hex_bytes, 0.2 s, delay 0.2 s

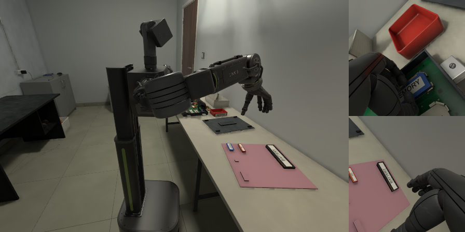R 309 232 573, 0 100 0, 91 0 40, 81, tips 13 -10 103, 18 89 104, 3 90 105, -11 90 102, -24 88 86. L 261 555 1358, 1 100 0, -97 1 -24, 4, tips 14 -27 89, 15 -52 90, 6 -36 62, -8 -33 55, -18 -33 50. Base. Camera 572, 0 41 91, 100 -1 0

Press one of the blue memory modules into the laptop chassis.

7FE7F07FC7F98018000008008008008008008008008008008008008008008008007FD7F67B88247FF7FBEF47F880980D7FE800812800800800800800800800800800800800800
